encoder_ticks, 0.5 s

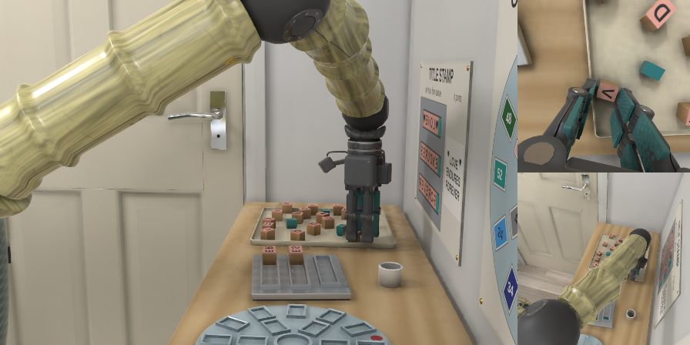R joints 126 25 45 90 -55 -68 -83, 820 -131 834, 0 -1 -100, 80 60 0, 30. Torso joints 419. Camera 147 -1005 1150, 45 87 -18, 89 -46 -1
3484,2337,2565,3068,1423,1276,1103,30,419

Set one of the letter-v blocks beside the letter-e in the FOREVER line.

3485,2339,2567,3068,1425,1277,1102,18,419
